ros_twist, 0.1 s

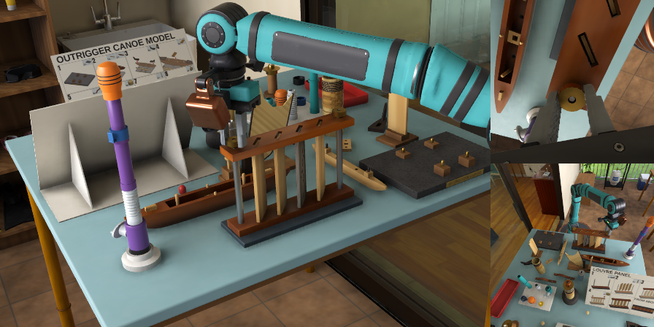R 444 560 223, 0 0 -100, -62 -79 0, 28. Camera -693 697 724, 89 -12 -44, -17 -98 -7

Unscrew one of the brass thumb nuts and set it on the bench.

twist: {linear: {x: -0.003, y: 0.003, z: 0.000}, angular: {x: 0.00, y: 0.00, z: 2.11}}
gripper: {position: 0.000}
